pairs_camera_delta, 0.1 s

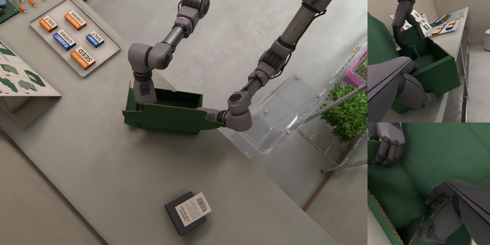R -143 -82 1086, -22 24 95, 26 95 -18, 53, tips 15 13 124, 24 80 125, 5 80 125, -14 83 122, -35 80 109. L 63 -34 1167, -25 3 97, 96 14 24, 6, tips 15 -38 123, 21 -58 125, 5 -60 124, -12 -60 121, -31 -61 109. Base. Camera 1961, 13 -30 -95

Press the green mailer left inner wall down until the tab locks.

R: position x=+2 y=+0 z=+7 rotation rx=+0.9 ry=+0.5 rz=-0.1 grip=+1 thumb thumb_x=+0 thumb_y=-1 thumb_z=+0 index index_x=+0 index_y=+0 index_z=+0 middle middle_x=+0 middle_y=+0 middle_z=+0 ring ring_x=-1 ring_y=+5 ring_z=+1 little little_x=-1 little_y=+0 little_z=+0 | L: position x=+2 y=+0 z=+6 rotation rx=+1.3 ry=-0.7 rz=-0.5 grip=-6 thumb thumb_x=+3 thumb_y=-15 thumb_z=-6 index index_x=-1 index_y=+8 index_z=-3 middle middle_x=+0 middle_y=+1 middle_z=+0 ring ring_x=+0 ring_y=+0 ring_z=+1 little little_x=+0 little_y=+1 little_z=+0 | base forward=+0 left=+0 turn_left=+0.0
